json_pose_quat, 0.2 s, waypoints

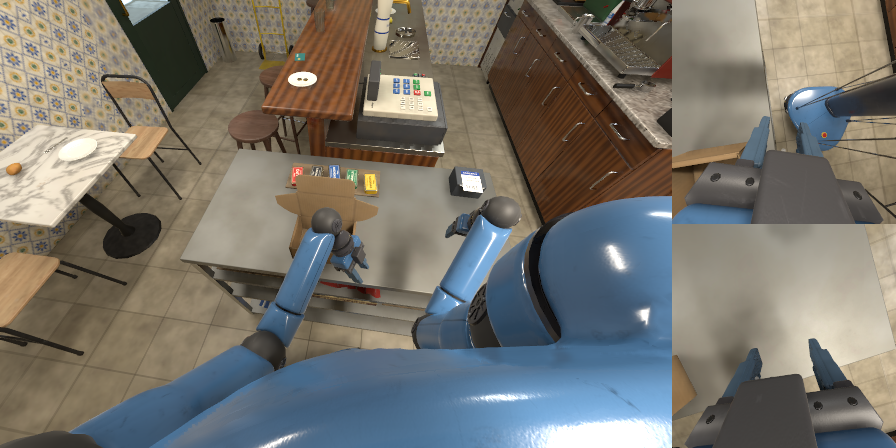R 354 -514 171, 24 -17 -95, -58 -81 0, 68. L 346 -175 144, -33 -35 -88, -73 68 0, 40. Base. Head -17 57. Camera 97 -22 834, 53 -16 -83, -30 -95 0
{"right": {"position": [0.354, -0.514, 0.171], "rotation": [0.044, 0.941, -0.304, 0.143], "gripper": 0.068}, "left": {"position": [0.346, -0.175, 0.144], "rotation": [0.226, 0.387, -0.889, 0.096], "gripper": 0.040}, "base": [0.000, 0.000, 0.000], "head": [-0.302, 0.987]}

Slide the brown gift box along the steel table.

{"right": {"position": [0.354, -0.513, 0.171], "rotation": [0.045, 0.941, -0.304, 0.143]}, "left": {"rotation": [0.227, 0.387, -0.889, 0.097]}, "base": [0.032, 0.005, 0.078]}
